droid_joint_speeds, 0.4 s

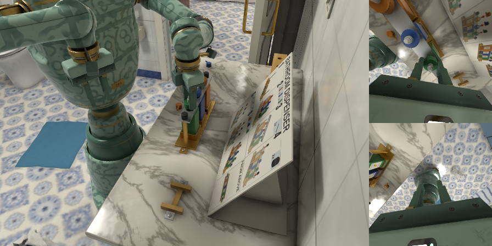R joints 120 52 -102 130 -108 104 -126, 362 -199 221, 0 0 -100, -19 -98 0, 33. L joints 74 6 -59 83 121 -148 -172, 498 12 143, 1 1 -100, 89 -45 0, 32. Torso joints 332. Base. Camera 925 -487 638, -50 55 -66, 76 64 -4

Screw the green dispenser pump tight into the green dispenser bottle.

[0.00, 0.00, 0.00, 0.00, 0.00, 0.00, 0.00, 0.70, 0.00, -0.01, 0.01, -0.01, -0.01, 0.00, -0.01, 0.79, 0.000, 0.000, 0.000, 0.000]
